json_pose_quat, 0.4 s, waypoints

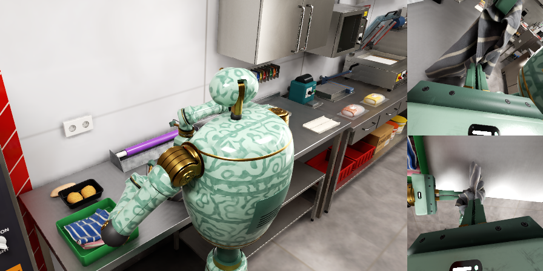R 333 -29 290, 10 2 -99, 32 -95 1, 3. L 319 30 185, -3 -92 -38, -96 -7 25, 2. Base. Camera -670 773 1105, 65 -59 -48, -66 -75 3
{"right": {"position": [0.333, -0.029, 0.290], "rotation": [0.002, -0.986, -0.161, -0.052], "gripper": 0.003}, "left": {"position": [0.319, 0.030, 0.185], "rotation": [0.449, 0.655, -0.512, 0.327], "gripper": 0.002}, "base": [0.000, 0.000, 0.000]}

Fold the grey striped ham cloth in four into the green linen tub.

{"right": {"position": [0.342, -0.033, 0.304], "rotation": [0.004, -0.997, -0.040, -0.066], "gripper": 0.005}, "left": {"position": [0.329, 0.032, 0.204], "rotation": [0.444, 0.687, -0.481, 0.315], "gripper": 0.001}}
